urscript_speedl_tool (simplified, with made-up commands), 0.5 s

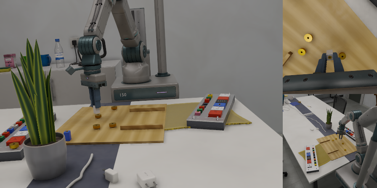R -194 275 1097, 0 100 0, -66 0 76, 17. Base. Camera 355, -2 22 98, 100 7 0

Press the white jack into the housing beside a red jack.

speedl(in_tool([-0.174, -0.106, -0.037, 0.00, 0.00, -0.21]), a=5)
rq_move(255)
set_base([0.000, 0.000, 0.000])
